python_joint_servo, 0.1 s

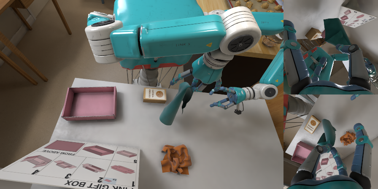R joints 122 21 -68 69 115 -104 94, 404 52 1098, 0 0 -100, 97 -26 0, 0, tips 0 -5 124, 76 0 121, 0 7 124, -75 0 122. L joints 97 87 -121 112 14 54 -36, 386 223 927, -5 -97 -26, 100 -6 0, 40, tips 0 27 123, 96 0 108, 0 -26 123, -96 0 109. Torso joints 341. Base. Camera 620 -178 1488, -46 10 -88, 13 99 5
right.servo_j([2.131, 0.366, -1.187, 1.201, 2.007, -1.807, 1.642])
right.gripper.move(0.000)
right.move_thumb(0.000, -0.005, 0.124)
right.move_index(0.076, 0.000, 0.121)
right.move_middle(0.000, 0.007, 0.124)
right.move_ring(-0.075, 0.000, 0.122)
left.servo_j([1.697, 1.515, -2.104, 1.951, 0.248, 0.943, -0.621])
left.gripper.move(0.040)
left.move_thumb(0.000, 0.027, 0.123)
left.move_index(0.096, 0.000, 0.108)
left.move_middle(0.000, -0.026, 0.123)
left.move_ring(-0.096, 0.000, 0.109)
torso.move(0.341)
base.move(0.000, 0.000, 0.000)

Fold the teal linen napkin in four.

right.servo_j([2.122, 0.351, -1.160, 1.199, 1.989, -1.822, 1.484])
right.move_thumb(0.000, 0.012, 0.113)
right.move_index(0.075, 0.000, 0.122)
right.move_middle(0.000, -0.014, 0.109)
left.servo_j([1.699, 1.500, -2.103, 1.930, 0.232, 0.979, -0.614])
left.move_index(0.097, 0.000, 0.108)
left.move_middle(0.000, -0.027, 0.122)
left.move_ring(-0.097, 0.000, 0.109)
